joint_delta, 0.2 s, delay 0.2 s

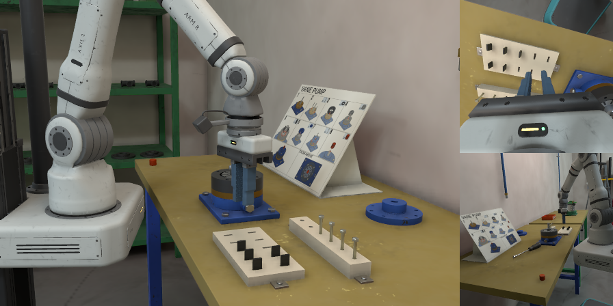R joints 27 11 126 0 43 -61, 409 -182 102, 0 0 -100, -55 83 0, 20. Torso joints 435. Base. Camera 352 -1056 368, 3 98 -20, 100 -3 0

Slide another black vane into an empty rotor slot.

R557556482503463593500
